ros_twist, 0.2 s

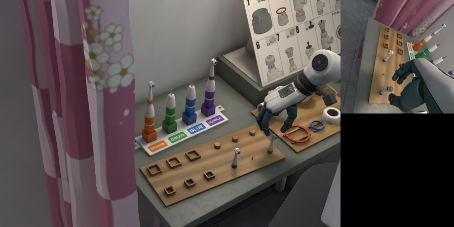R 319 -402 900, 0 0 -100, 77 64 0, 29, tips 15 25 124, 24 69 125, 7 69 125, -10 40 66, -22 39 59. Base. Camera -25 711 1930, 39 -64 -66, -84 -55 4

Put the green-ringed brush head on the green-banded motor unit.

twist: {linear: {x: 0.001, y: 0.000, z: -0.003}, angular: {x: 0.00, y: 0.00, z: 0.00}}
gripper: {position: 0.029}
thumb: {thumb_x: 0.000, thumb_y: 0.000, thumb_z: 0.000}
index: {index_x: 0.000, index_y: 0.000, index_z: 0.000}
middle: {middle_x: 0.000, middle_y: 0.000, middle_z: 0.000}
ring: {ring_x: 0.000, ring_y: 0.000, ring_z: 0.000}
little: {little_x: 0.000, little_y: 0.000, little_z: 0.000}
cmd_vel: {linear: {x: 0.000, y: 0.000}, angular: {z: 0.00}}
